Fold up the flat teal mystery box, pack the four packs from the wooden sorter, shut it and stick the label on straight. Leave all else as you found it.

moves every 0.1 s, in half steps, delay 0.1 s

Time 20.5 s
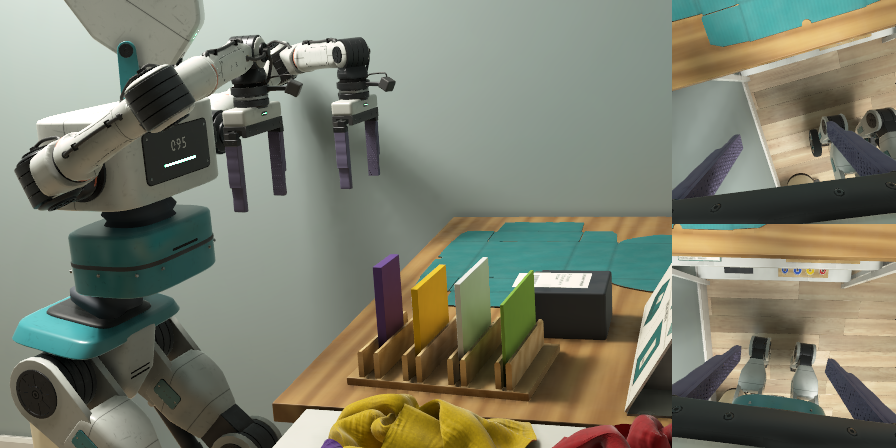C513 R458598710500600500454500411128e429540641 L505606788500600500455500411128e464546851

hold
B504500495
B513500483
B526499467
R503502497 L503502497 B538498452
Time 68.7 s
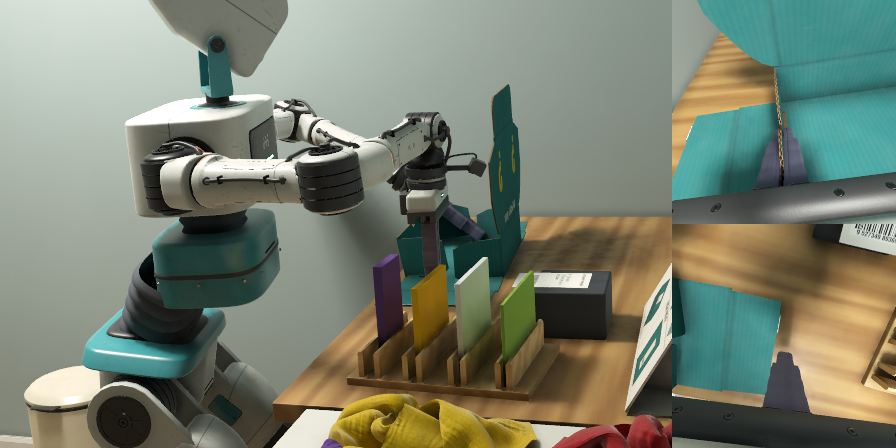C513 R530632668500600500472500404000e491570604 L565638773574564477470500404002e468579844

hold
R520498546504502498500
R542496590510502498500
R550496605510500498500
R549496604511500497500
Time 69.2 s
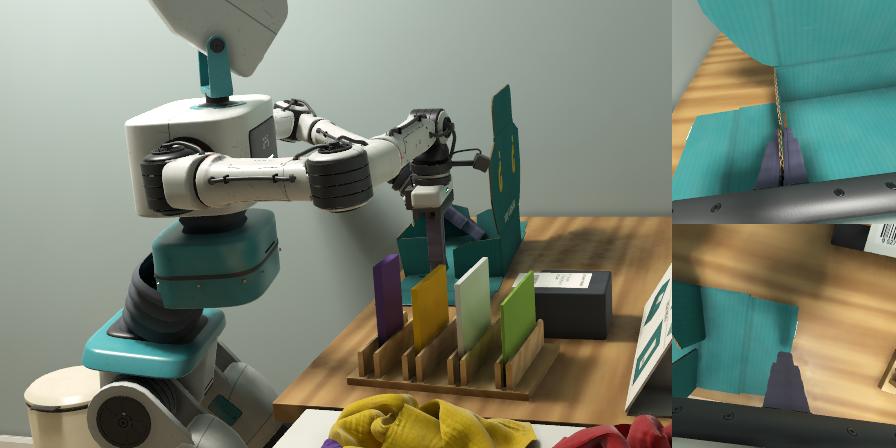C513 R534632678501600504471504404000e496570611 L565638773574564477470500404002e468579844

R549496604513502495500e530500574
R545496598513502495500e526494575
R535498583e520496570
R519500556e512502549
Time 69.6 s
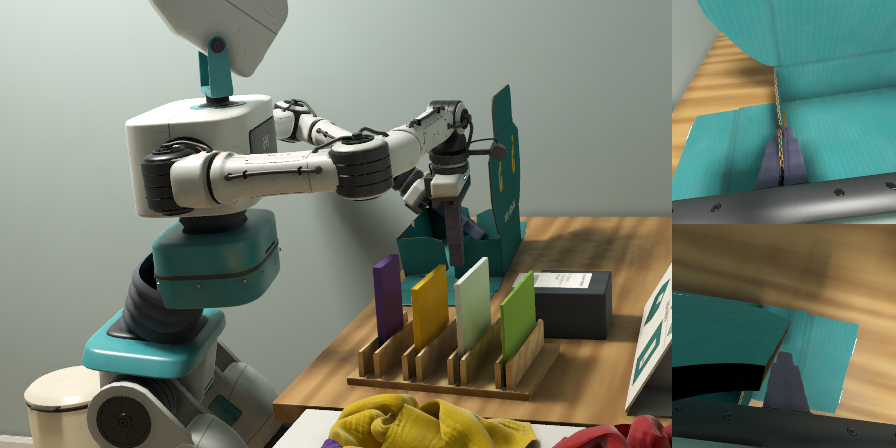C513 R545630700503599512471512405000e503570628 L565638773574564477470500404002e468579844

R494502495497500500500e500500497
R472506436494500500500e485500440
R465506411493500502500
R462506408492500503500
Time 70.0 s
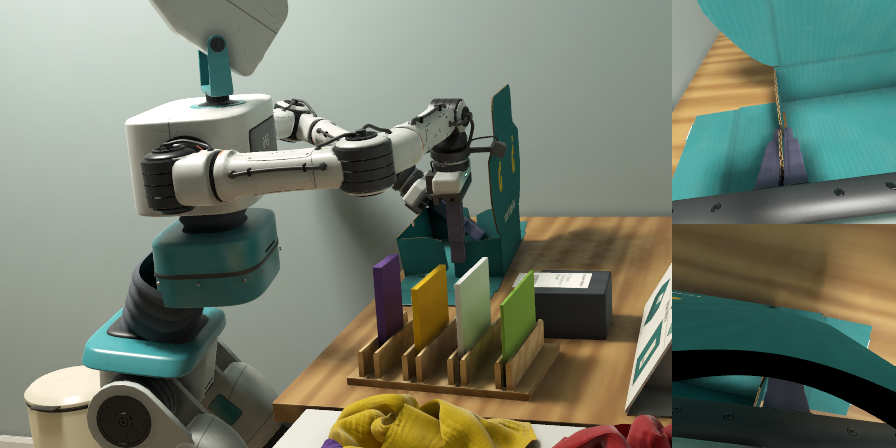C513 R544631700503599510471511405000e503570629 L565638773574564477470500405002e468579844

R461504410492500503500
R461506410490500505500
R461506410490500505500e465492438
R462506417490500505500
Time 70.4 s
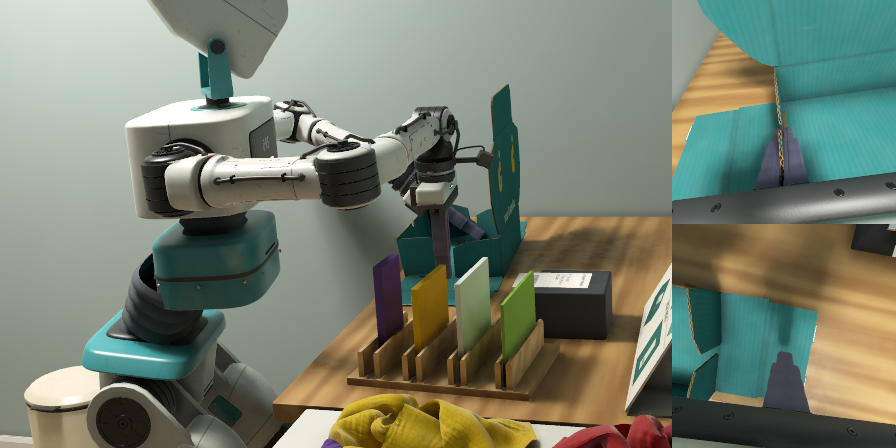C513 R535632680502600504470505405000e497571612 L565638773574564477470500404002e468579844

R476504449
hold
hold
R501500501
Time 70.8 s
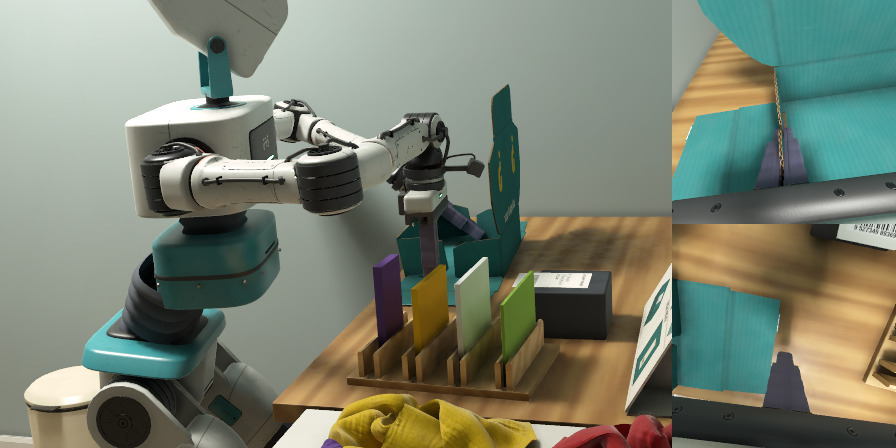C513 R529633668500600501470501404000e491570604 L565638773574564477470500404002e468579844

R501504501
R501524501 L501518501
R499542501500502500500 L500520500
R500542503 L500522500
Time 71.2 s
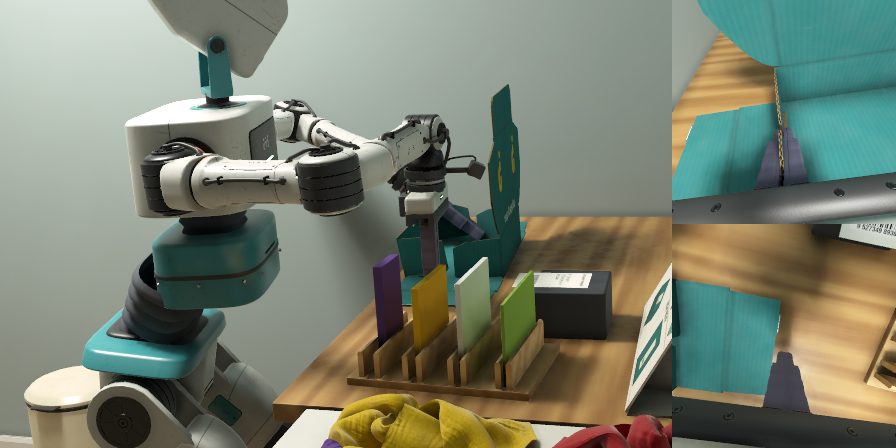C513 R529635669500600500470500404000e491571604 L565638773574564477470500405002e468579844

R502532507 L499524499
R506518517
R509506522
R508494518
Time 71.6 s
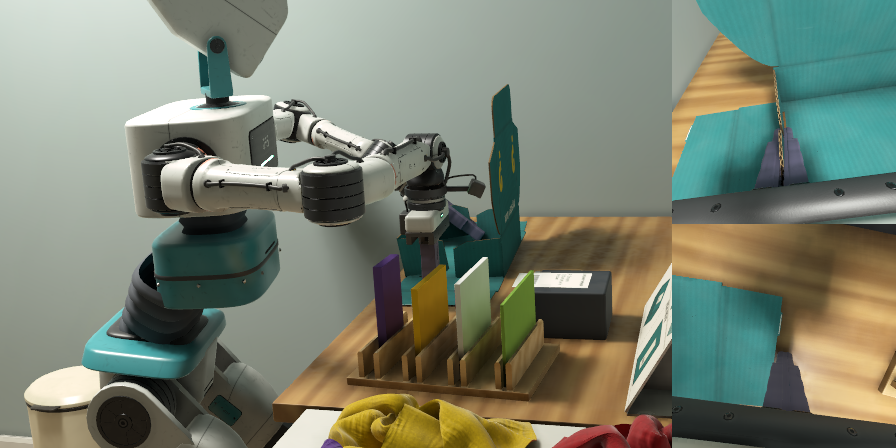C513 R529641670500600500469500405000e492574605 L565638773574564477470500405002e468579844

R505484515
R507468520
R507456525 L500524497
R510452534
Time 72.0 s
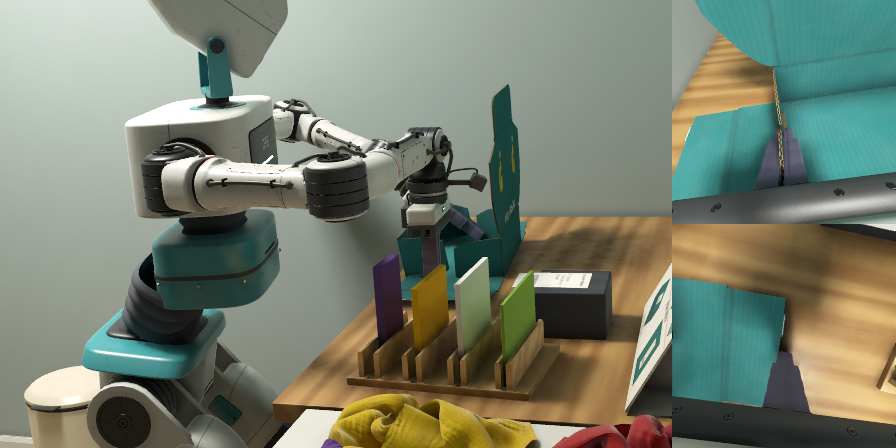C513 R530638671499600498469498405000e494573607 L565638773574564477470500405002e468579844

R512456541504500498540
R514464550504500498540
R515474552506498500540
R512494543506498500540
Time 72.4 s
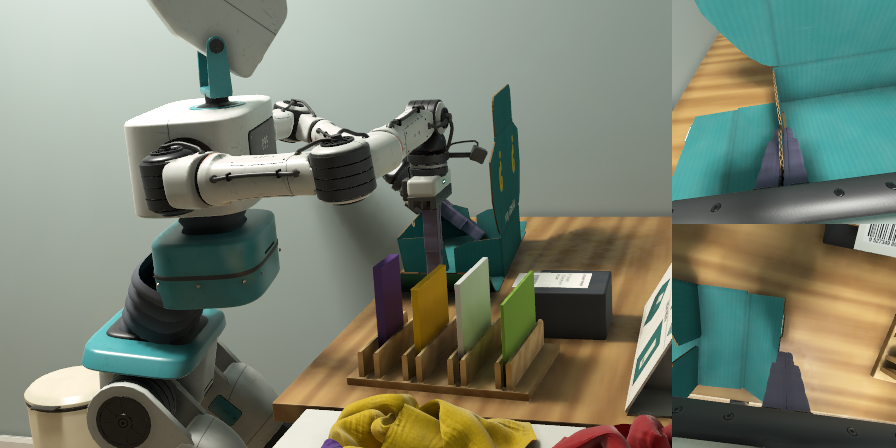C513 R532627676500600497468497405008e497567612 L565638773574564477470500405002e468579844

R506506517503500500538
Re499492499
hold
R501500501500500500500
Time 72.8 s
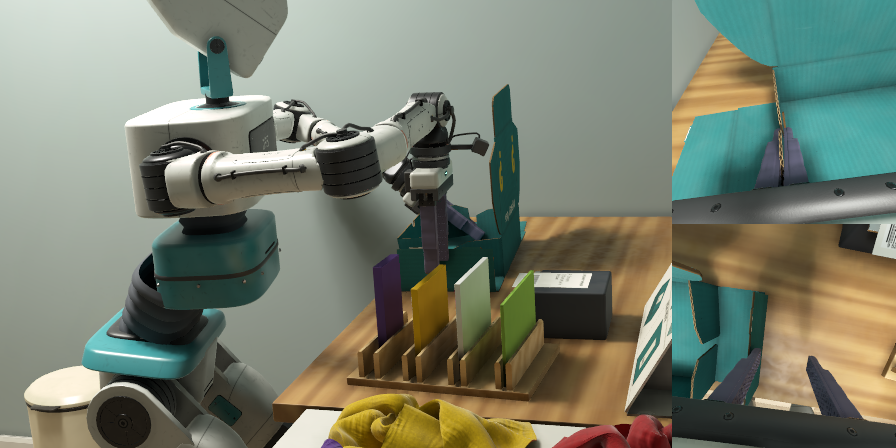C513 R533626681500600500469500405069e498566616 L565638773574564477470500405002e468579844

R503508503503500500500
R505542507518500495500
R505576507528500490500
R499574489504500498500
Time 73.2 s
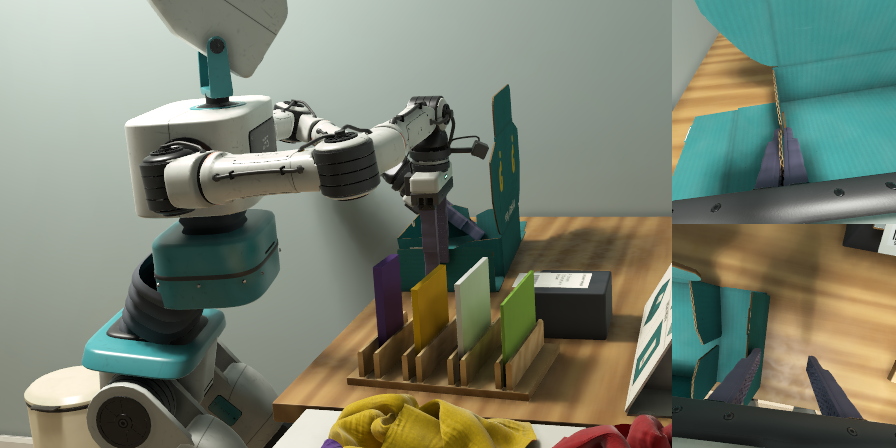C513 R533629682502600506469506405069e497569612 L565638773574564477470500405002e468579844

R495554476476500508500
R500532497478500507500
R507510520
R508492521
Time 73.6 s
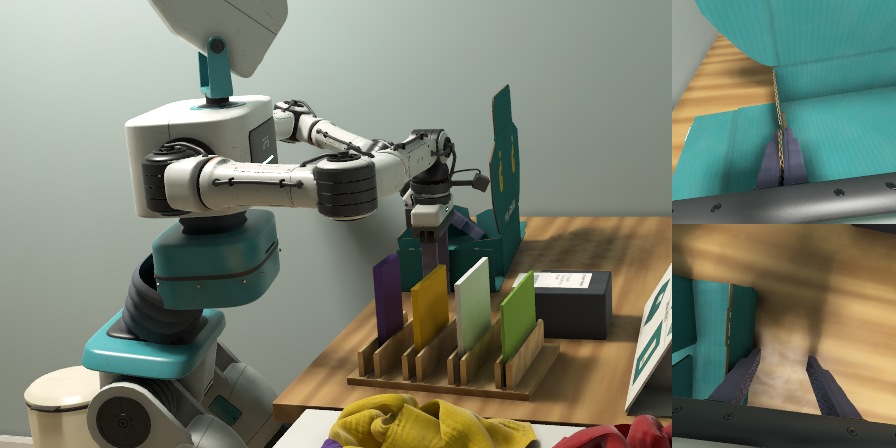C513 R533641680500600501470501405069e497574613 L565638773574564477470500405002e468579844

R507482522
R507472525514500497500 L500524497
R509466532529500492500
R510466536536498490500
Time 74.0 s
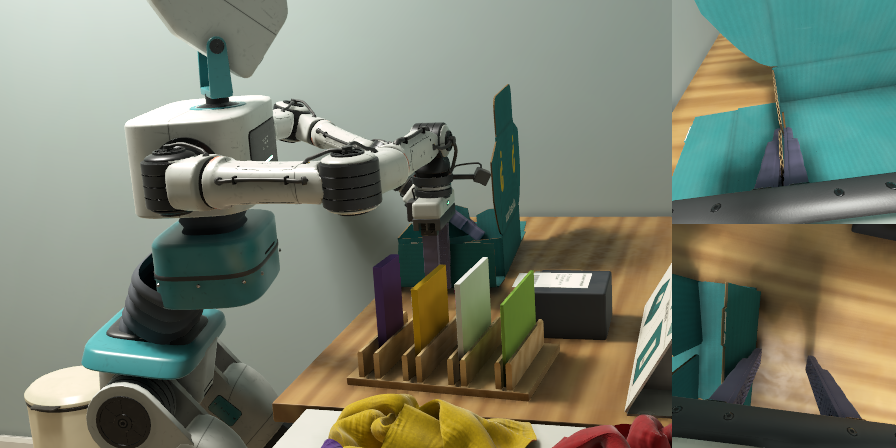C513 R533638681501600502469502405067e498573614 L565638773574563477470500404002e467579844

R513464545541498488500
R514464553542500487500
R517468556541500488500e477516468
R519472566539500490500
